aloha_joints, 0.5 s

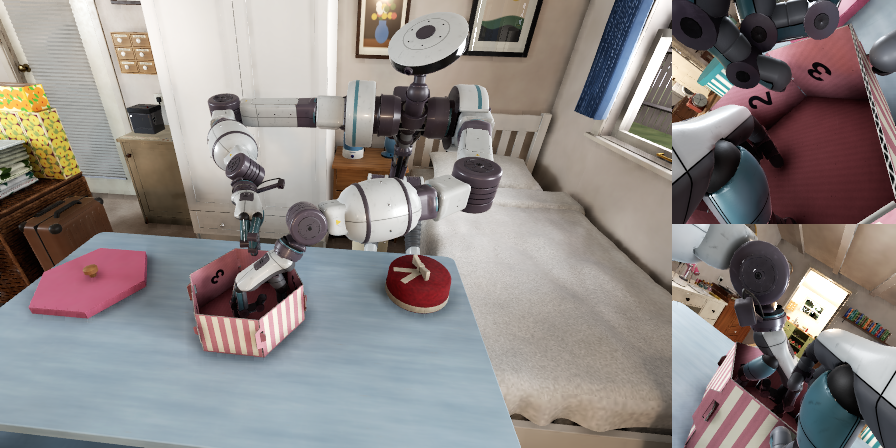R joints -37 89 58 122 39 -22 50, 699 -422 963, 48 12 -87, 84 22 49, 30, tips 24 23 135, 24 93 136, 8 55 93. L joints 115 -7 -91 61 70 -50 9, 809 -382 871, 14 5 -99, -47 88 -2, 41, tips 14 -17 152, 22 -102 154, 8 -54 93. Torso joints 374. Camera 1352 -171 1461, -85 -6 -52, -9 100 2
[2.004, -0.128, -1.589, 1.068, 1.219, -0.873, 0.165, 0.34, 0.014, -0.017, 0.152, 0.022, -0.102, 0.154, 0.008, -0.054, 0.093, -0.645, 1.552, 1.018, 2.123, 0.686, -0.382, 0.864, 0.25, 0.024, 0.023, 0.135, 0.024, 0.093, 0.136, 0.008, 0.055, 0.093, 0.374]

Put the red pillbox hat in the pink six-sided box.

[2.065, -0.109, -1.560, 1.126, 1.213, -0.898, 0.232, 0.39, 0.022, -0.012, 0.152, 0.022, -0.103, 0.154, 0.008, -0.054, 0.093, -0.619, 1.475, 1.108, 2.126, 1.058, -0.402, 0.471, 0.26, 0.024, 0.023, 0.135, 0.024, 0.093, 0.136, 0.008, 0.055, 0.093, 0.374]
